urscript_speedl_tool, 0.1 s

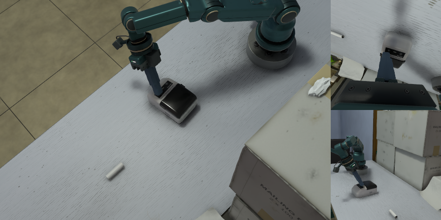R -86 943 501, 22 88 -42, 58 23 78, 0. Camera 1771, -6 91 42, 100 7 0

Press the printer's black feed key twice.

speedl(in_tool([0.005, 0.005, 0.004, 0.00, 0.00, 0.00]), a=5)
rq_move(255)
